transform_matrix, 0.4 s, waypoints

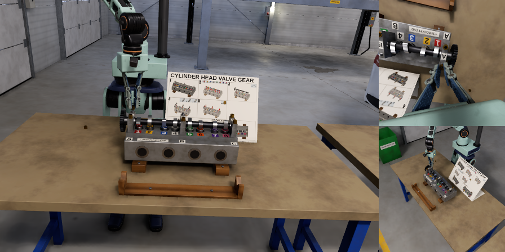R 525 48 1013, 0 0 -100, 42 -91 0, 12. Base. Camera 1587 178 1387, -92 7 -39, 5 100 7
matrix: 0.905 0.425 0.004 0.525 0.425 -0.905 0.001 0.048 0.004 0.000 -1.000 1.013; gripper: 0.012
base: 0.000 0.000 0.000

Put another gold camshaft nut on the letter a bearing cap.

matrix: 0.905 0.425 0.004 0.526 0.425 -0.905 0.001 0.049 0.004 0.001 -1.000 1.005; gripper: 0.007
